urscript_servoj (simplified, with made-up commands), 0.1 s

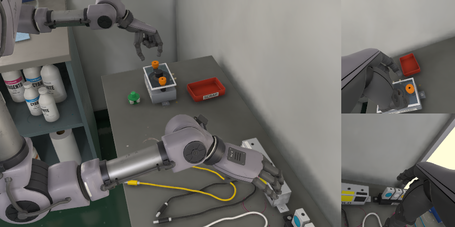R joints -7 3 105 159 50 -141, 494 -219 184, 30 -2 -95, 84 -47 27, 96, tips 15 -12 123, 26 105 124, 5 106 125, -16 106 122, -40 102 103. L joints -25 30 119 19 -53 34, 375 362 213, 5 -21 -98, -97 -23 0, 27, tips 15 -17 124, 23 -75 126, 5 -44 74, -11 -40 66, -27 -38 60. Torso joints 761. Base. Camera 207 -662 838, 16 73 -66, 97 -26 -5
right: servoj([-0.1207, 0.0454, 1.8360, 2.7687, 0.8707, -2.4637])
right: rq_move(0)
right: set_thumb([0.015, -0.012, 0.123])
right: set_index([0.026, 0.105, 0.124])
right: set_middle([0.005, 0.106, 0.125])
right: set_ring([-0.016, 0.106, 0.122])
right: set_little([-0.040, 0.102, 0.103])
left: servoj([-0.4316, 0.5287, 2.0769, 0.3248, -0.9250, 0.6021])
left: rq_move(183)
left: set_thumb([0.015, -0.017, 0.124])
left: set_index([0.023, -0.075, 0.126])
left: set_middle([0.005, -0.044, 0.074])
left: set_ring([-0.011, -0.040, 0.066])
left: set_little([-0.027, -0.038, 0.060])
set_torso([0.761])
set_base([0.000, 0.000, 0.0000])

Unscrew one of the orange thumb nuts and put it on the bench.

right: servoj([-0.1199, 0.0452, 1.8356, 2.7682, 0.8709, -2.4637])
left: servoj([-0.3952, 0.6247, 2.0408, 0.5874, -0.8986, 0.2878])
left: set_ring([-0.011, -0.040, 0.067])
